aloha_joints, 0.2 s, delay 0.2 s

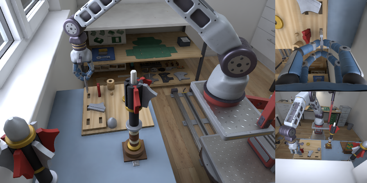R joints 19 45 82 0 54 -20, 911 -212 134, -1 1 -100, 100 2 -1, 3, tips 18 -8 146, 18 11 146, -18 5 145, -18 -5 145. Torso joints 364. Base. Camera 790 617 686, -13 -77 -63, -99 16 1
[0.334, 0.778, 1.436, 0.006, 0.936, -0.353, 0.02, 0.018, -0.008, 0.146, 0.018, 0.011, 0.146, -0.018, 0.005, 0.145, -0.018, -0.005, 0.145, 0.364, 0.000, 0.000, 0.000]

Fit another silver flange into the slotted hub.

[0.328, 0.742, 1.444, 0.006, 0.964, -0.347, 0.00, 0.018, 0.003, 0.141, 0.018, -0.004, 0.139, -0.018, -0.009, 0.138, -0.018, 0.009, 0.138, 0.365, 0.000, 0.000, 0.000]
